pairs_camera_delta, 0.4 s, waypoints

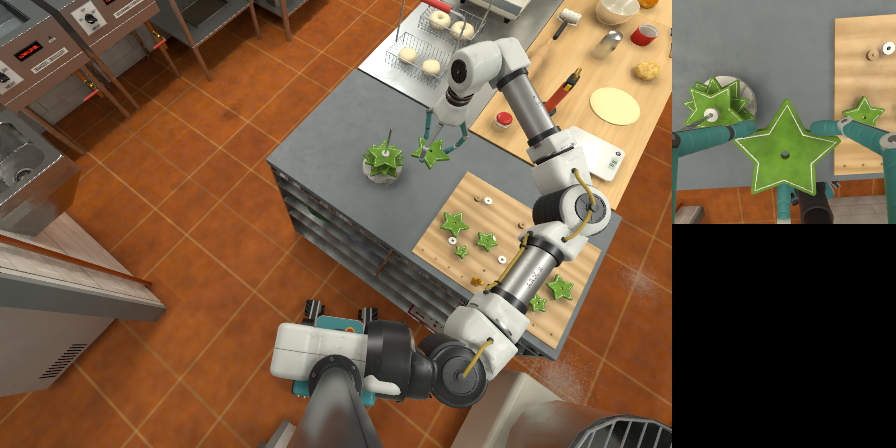R 288 -225 908, 0 37 93, 32 88 -35, 70, tips 0 -39 199, 33 19 199, -41 23 200. Base. Camera 1024, -1 -36 -93

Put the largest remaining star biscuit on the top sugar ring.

position x=-104 y=-86 z=+38 rotation rx=+0.6 ry=-0.6 rz=-1.4 grip=-15 thumb thumb_x=-1 thumb_y=+6 thumb_z=-1 index index_x=-8 index_y=+1 index_z=-1 middle middle_x=+17 middle_y=-10 middle_z=-4 | base forward=+0 left=+0 turn_left=+0.0
